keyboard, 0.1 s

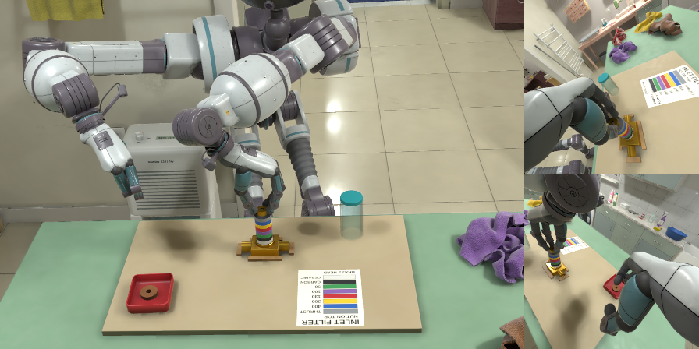R -360 902 1366, 21 97 8, 37 -1 -93, 30, tips 24 24 133, 25 93 135, 8 54 93. L -75 955 1352, 1 100 0, -97 1 -26, 14, tips 22 -40 153, 34 -76 154, 9 -74 154. Camera 1103, -4 54 84, 100 8 0

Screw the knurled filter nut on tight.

L> e6 x14
